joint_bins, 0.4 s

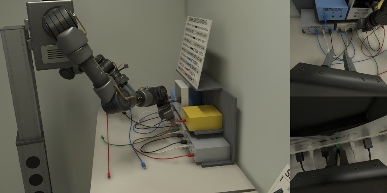R joints 26 3 -43 68 0 -71 53, 592 -98 844, 41 -9 -91, -20 -98 0, 9. L joints 6 35 -31 124 -41 -52 58, 442 155 983, 58 -41 -71, -57 -82 0, 31. Torso joints 927. Base. Camera -5 -1502 1486, 29 91 -29, 95 -31 -5

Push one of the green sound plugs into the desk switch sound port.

125 130 126 138 130 122 129 52 128 128 128 128 128 128 128 71 128 128 128 128
